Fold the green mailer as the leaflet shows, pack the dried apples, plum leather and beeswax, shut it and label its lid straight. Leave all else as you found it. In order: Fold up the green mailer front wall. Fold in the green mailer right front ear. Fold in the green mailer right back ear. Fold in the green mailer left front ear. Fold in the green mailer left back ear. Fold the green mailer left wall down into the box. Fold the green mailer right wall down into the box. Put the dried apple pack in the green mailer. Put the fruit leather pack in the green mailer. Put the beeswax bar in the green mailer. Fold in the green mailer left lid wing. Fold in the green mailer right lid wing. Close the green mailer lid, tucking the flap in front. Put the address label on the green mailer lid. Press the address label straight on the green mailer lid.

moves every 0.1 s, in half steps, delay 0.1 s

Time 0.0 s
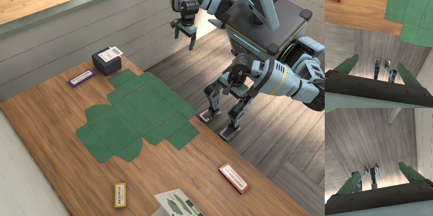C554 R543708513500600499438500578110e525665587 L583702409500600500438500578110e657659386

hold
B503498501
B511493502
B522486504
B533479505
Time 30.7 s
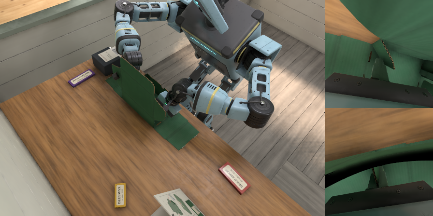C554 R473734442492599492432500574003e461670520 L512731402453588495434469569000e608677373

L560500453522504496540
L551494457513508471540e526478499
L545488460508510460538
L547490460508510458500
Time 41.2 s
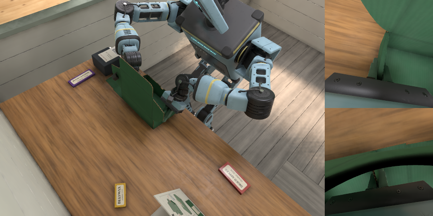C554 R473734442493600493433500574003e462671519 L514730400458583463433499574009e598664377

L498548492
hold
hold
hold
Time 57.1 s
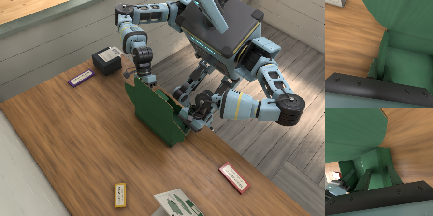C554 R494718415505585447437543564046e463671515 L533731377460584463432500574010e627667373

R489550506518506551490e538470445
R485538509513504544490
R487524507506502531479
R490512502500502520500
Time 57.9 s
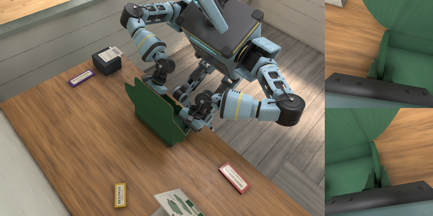C554 R492727418460583460430500571012e473663501 L533731377460584463432500574010e627667373

R497512496
R497518496
R497530496
R497544496502500498500
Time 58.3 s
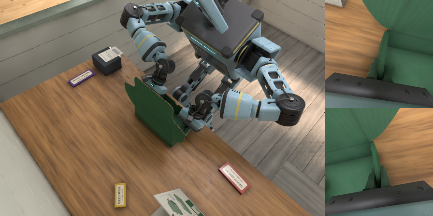C554 R492727418459582460430500572011e473663501 L533731377460584463432500574010e626667373

R499552496
R499554496
R499552496
Re501516494
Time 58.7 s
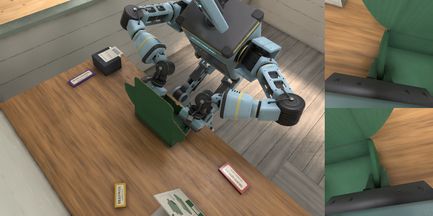C554 R492730418459583461431500572010e473665500 L533731377460584463432500574010e626667373

hold
hold
R498522492496498503518 L499516494497498505518
R498498490498498500500 L499494494498494502500
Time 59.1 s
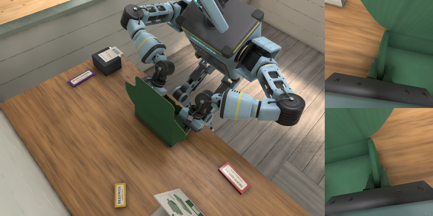C554 R492730418461584462431500572010e473664500 L533731377460584463432500574010e626667373

R503462493503498495500 L502458498502496498500
R505426505511500492500e504460509 L507424505508498490500e504458509
R518406519517500482500e507452513 L518406519519498482500
R522412528524500475500e507460513 L529412523524504475540e503474505
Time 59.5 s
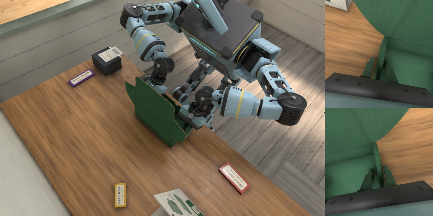C554 R493722418465587466430499571028e474660501 L534723377465587466430500571028e627663374

R505444536520500478500 L547444491515530475540
R486478542513500485500 L564480451506558478540
R478496545512500489500 L572494433500570482534e575540499
R476496545512500489500 L576496432498572482500
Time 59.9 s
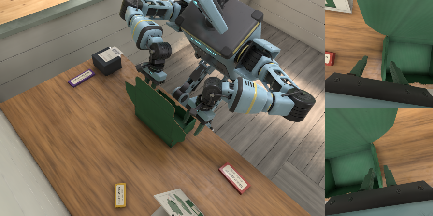C554 R494709427479596479430500571028e471655508 L545710372476595482453504588078e638664375

R474496546510500490500 L576500432498572482500
R473496548510500490500 L576504430498572482500
R475496550512500487500 L579518427498574482500
R475496548512500487500e483502538 L579532427498574482500
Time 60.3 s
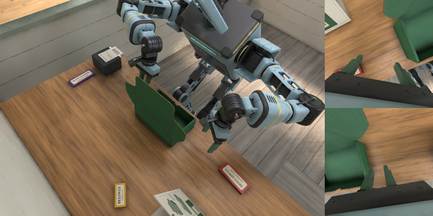C554 R489708436486598486430500571028e467656514 L560709359481598492499508600090e646668376

R475496548512500489500e487498535 L579544425498576482500
R475496548512500489500 L579550425498574482500
R475496548512502489500 L579552425498574482500e511512504
R474496546510502490500 L577552427498572482500e504508501
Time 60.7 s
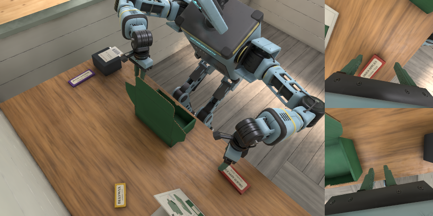C554 R484707446495600494430500571028e464657522 L577718343491600500553505585090e651673377

R484496530507500493500 L553534451498550488500
R494498511 L521514482
L502502498498504498500
hold
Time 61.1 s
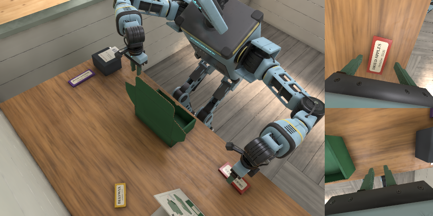C554 R480706453500600500430500571028e462658527 L588725333500600501579500561090e652674377

hold
hold
R500500502
L500498500
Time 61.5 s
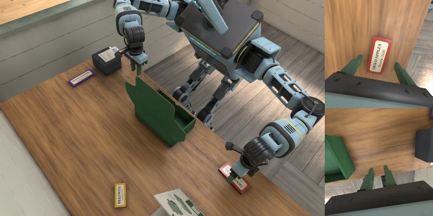C554 R480706453500600500430500572028e462658527 L588725333500600500579500561090e652674377

R500500502
hold
hold
L502524498
L501544496500500500490
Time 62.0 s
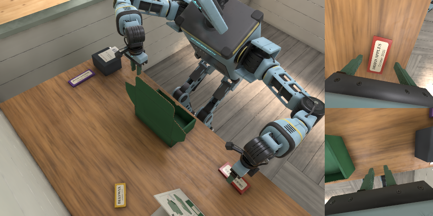C554 R480706453500600500430500572028e462658527 L588725333500600500579500561090e652674377

L501548496
L500536498
L500520500
hold
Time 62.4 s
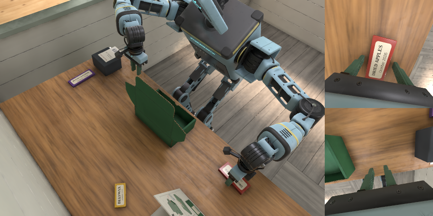C554 R480706453500600500430500572028e462658527 L588734332500600500579500561080e652677377

hold
L500500500500500500460
L500500500500500500460
L500500500500500500460
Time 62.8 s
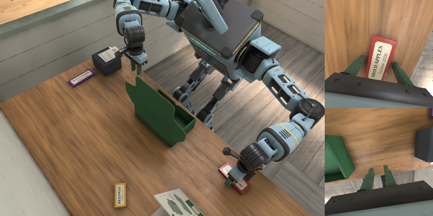C554 R480706453500600500430500572028e462658527 L589734332500600500579500561066e652677377

L500500500500500500460
L500500500500500500490
L500500500500500500490
L500498500500500500490
L500482500
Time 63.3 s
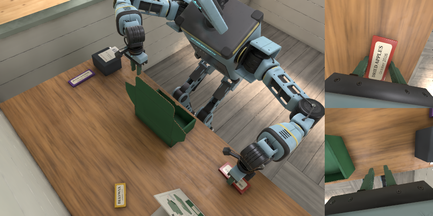C554 R480706453500600500430500572028e462658527 L589734332500600500579500561056e652677377

L498462500
L500440500
L500428502
L500450502e496480503
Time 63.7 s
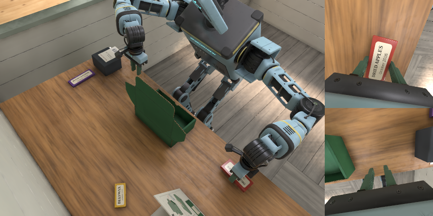C554 R480706453500600500430500572028e462658527 L588723332500600500579500561056e652674377

L500482500
hold
hold
hold
hold
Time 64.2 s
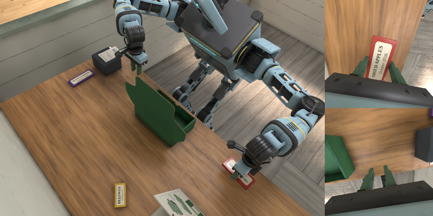C554 R480706453500600500430500572028e462658527 L588720332500600500579500561056e652673377

L464484534
L430468569500498500500
L415460584500496500500
L417460584500494500500
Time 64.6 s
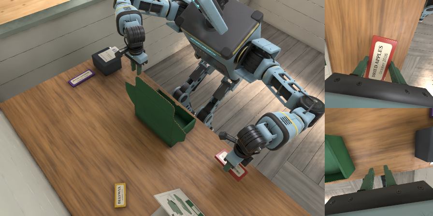C554 R480706453500600500430500572028e462658527 L577715344500600500578500562056e647671376

R500500500 L416466582e447470492
L416470582502496500500e442470493
L415478584502496500500e436476494
L415488584500496500500e430476498
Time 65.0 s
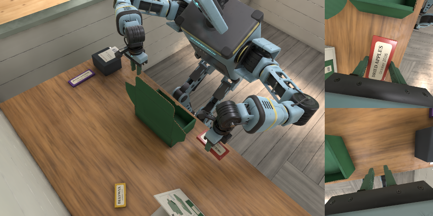C554 R480707453500600500430500572028e462658527 L558708362500600500576500565056e634665374

L415494584500496500500e427478500
L413498587500496502500e419480504
L413500585500496502500e418482508
L413500585500496500500e411484514
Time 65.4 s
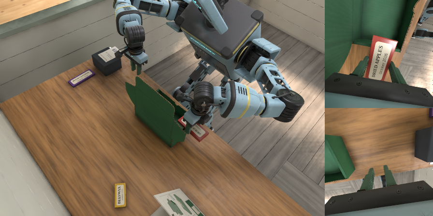C554 R480706453500600500430500572028e462658527 L542708378500600500574500567056e621661374

L413502585500496500500e406484521
L416506582500496502500
L430524569500496502500
L449546551
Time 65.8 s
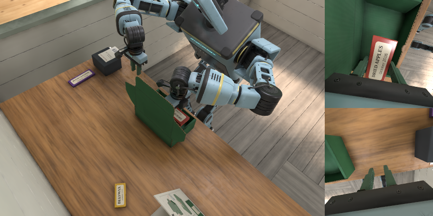C554 R480706453500600500430500572028e462658527 L522710398500600500572500569056e598659379

L469578529500498500500
L486596511e481538498
L496586503
L500562502
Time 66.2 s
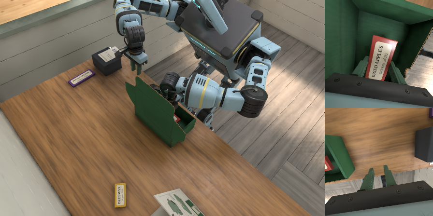C554 R480706453500600500430500572028e462658527 L518728402501600500571500570056e592666380

L500538500
L500522500500500500518
L500510500
hold
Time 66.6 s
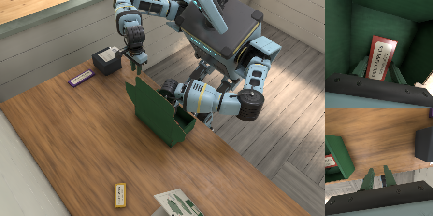C554 R480706453500600500430500572028e462658527 L518734402500600500571500570071e591669379

hold
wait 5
L502498500
hold
L500500500
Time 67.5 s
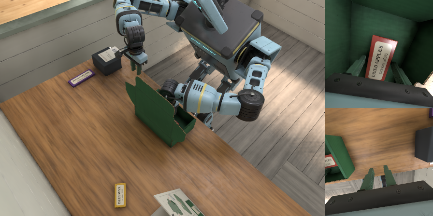C554 R480706453500600500430500572028e462658527 L518734402500600500571500570074e592669379

hold
R492500502500500500540 L500494500
R458502506500500500540 L500460500
R419502512500500500540e494508509 L500422500e507460505
R399504516500500500539 L500398500e508448509
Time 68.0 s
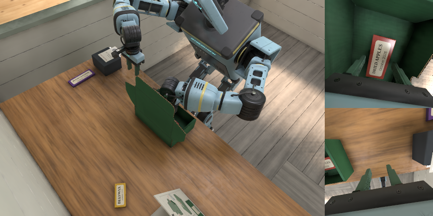C554 R471707454500600500430500572058e461659530 L518725402500600500571500570074e592665380

R401504516 L509398502500500500500e512452508
R401506516500498500500 L549432502e544466493
R401510516 L592472500
R403516515 L614490500
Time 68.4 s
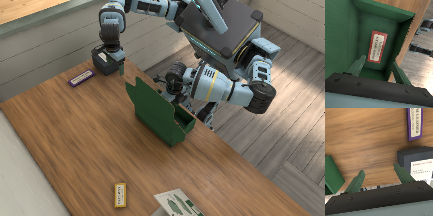C554 R452708458501600500429500571082e460661533 L525710402500600499571500570074e597658380

R407522513 L616494501
R407532513 L616494501e609506484
R407538513 L615494502e611506492
R409540512 L615494502
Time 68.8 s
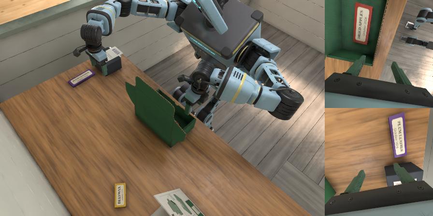C554 R429714461501600500429500571082e459667531 L553708402499600499571501570074e626659375

R411542514 L615496502
R416538511 L606494501
R422536509 L598494503
R442528505498498502500 L574496502
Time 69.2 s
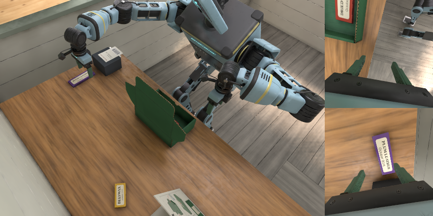C554 R410723464501600500429500571082e461673522 L576707403499600499571501570074e648665377

R474514501 L537500501
R493502497
hold
L500500498502500500500
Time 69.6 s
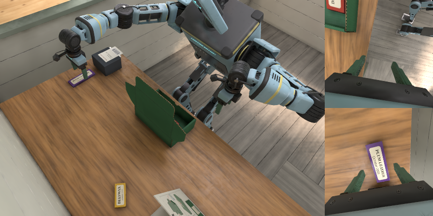C554 R407724465500600500429500570082e461674519 L580706403500600499571501570074e653666378

hold
R500500500 L500500500
R500512500
R502530502
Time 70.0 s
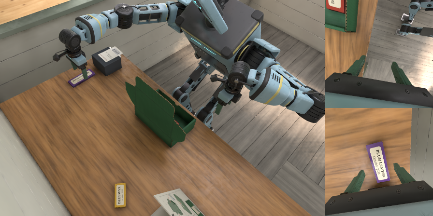C554 R407725465500600500429500570082e461674519 L581706403500600500571500570074e653666378

R504542501500498500490
R502542500
R500530498
hold
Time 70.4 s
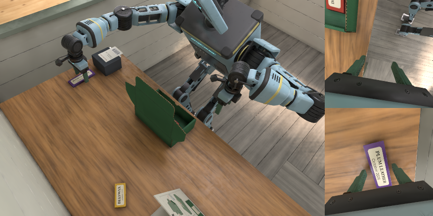C554 R407733465500600500428500570072e461678520 L580706403500600500571500570074e653667378

hold
R500498500500500500460
R500500502500500500460
R500500500500500500460
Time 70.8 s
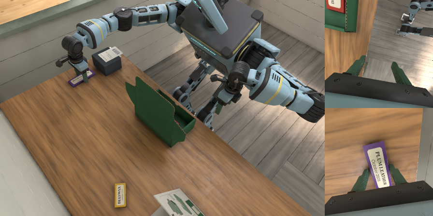C554 R407734465500600500428500570051e461678520 L580706403500600500571500570074e653666378

R500500500500500500490e499492496
R500498500500500500490
R500482500500500500490
R500462500
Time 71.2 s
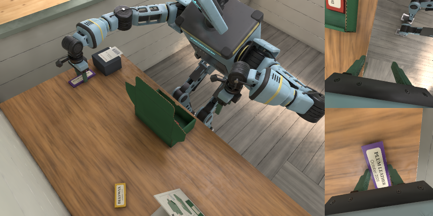C554 R407732465500600500428500570049e461677520 L580707403500600500571500570074e653667378

R500438500
R502428500
R502450500
R500482500
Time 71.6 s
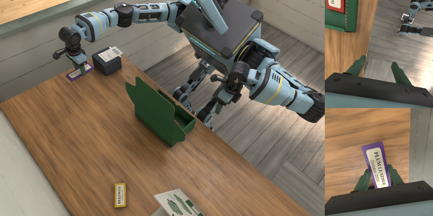C554 R408720465500600500428500570049e462671519 L581706403500600500571500570074e653667378

hold
hold
B500501500
B500505500
B501511500
